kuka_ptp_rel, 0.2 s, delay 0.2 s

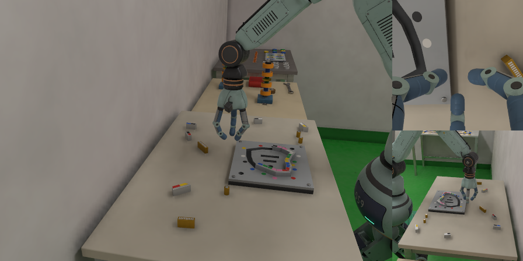R joints 24 20 106 8 47 17, 414 -178 70, 0 4 -100, 69 -73 -3, 29, tips 0 -22 147, 19 11 147, -19 11 146. Torso joints 231. Base. Camera 574 731 484, -5 -91 -40, -100 5 0

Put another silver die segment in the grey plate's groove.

PTP_REL {A1 2.86, A2 5.52, A3 -9.58, A4 -0.69, A5 3.88, A6 18.80}
GRIP(29.0)
